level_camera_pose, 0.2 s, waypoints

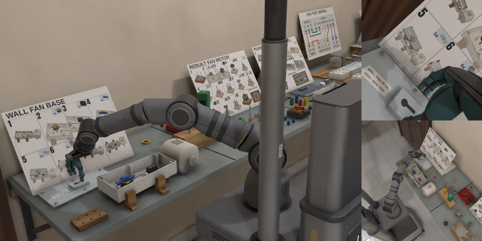R -389 652 1210, 0 100 0, -69 0 73, 51, tips 13 8 104, 18 71 105, 4 71 105. Base. Camera 703, -2 36 93, 100 5 0
R403663553500600500431500573051t500500500i500500500m500500500 B500500500

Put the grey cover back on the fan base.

R403669553500600500431500573050t500502500i499499500m500499500
